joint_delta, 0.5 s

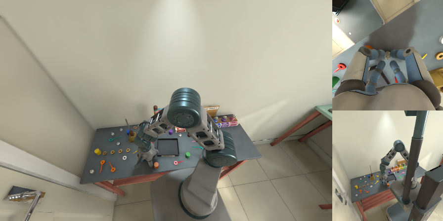R joints 46 -112 32 120 0 29 56, 315 187 37, 0 0 -100, 99 16 0, 25, tips 0 -22 157, 22 0 157, 0 22 157, -22 0 157. Torso joints 578. Base. Camera 17 145 789, 66 -16 -73, -23 -97 0

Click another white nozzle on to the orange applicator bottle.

R498501515500500485500485t500508500i490500500m500492500r510500500 B500500500
